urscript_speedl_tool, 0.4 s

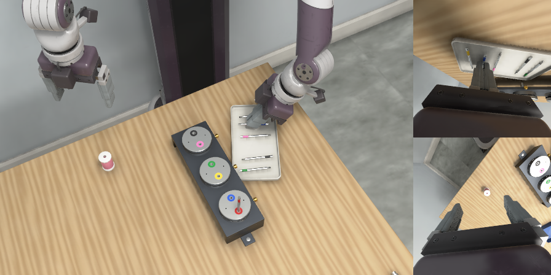R -269 770 593, 0 100 0, 98 0 -18, 94. L 71 956 652, -48 88 3, -5 0 -100, 4. Camera 983, -3 84 54, 100 4 0

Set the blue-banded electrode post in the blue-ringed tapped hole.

speedl(in_tool([0.001, 0.000, 0.000, 0.00, 0.00, 0.00]), a=5) # right
rq_move(0) # right
speedl(in_tool([-0.020, 0.001, -0.076, -0.12, 1.02, 0.04]), a=5) # left
rq_move(255) # left
